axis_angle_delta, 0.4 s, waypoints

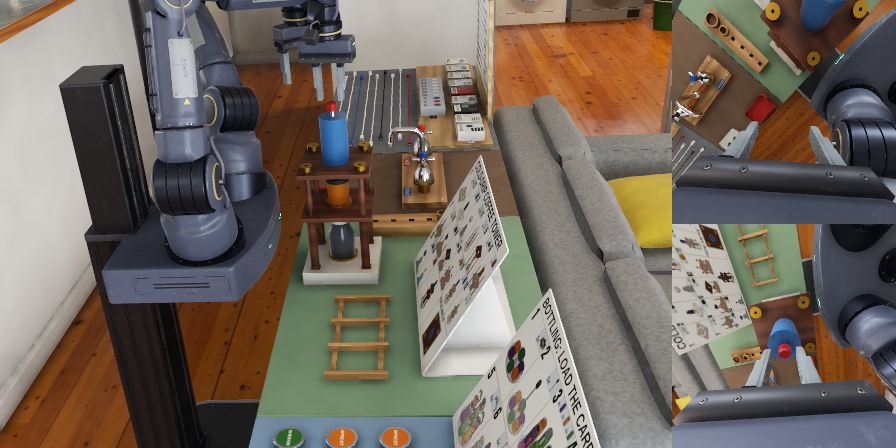R 310 86 421, 0 0 -100, -99 14 0, 34. L 229 271 411, 0 0 -100, -80 -61 0, 73. Base. Camera 474 -1479 933, -10 88 -46, 99 7 -7

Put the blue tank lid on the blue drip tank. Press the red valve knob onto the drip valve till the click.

right position: -0.6 -6.1 2.0; gripper: 7.0
left position: -0.1 0.1 0.0; rotation: -0.90 -0.44 -0.04 0.9
base: 0.0 0.1 0.0
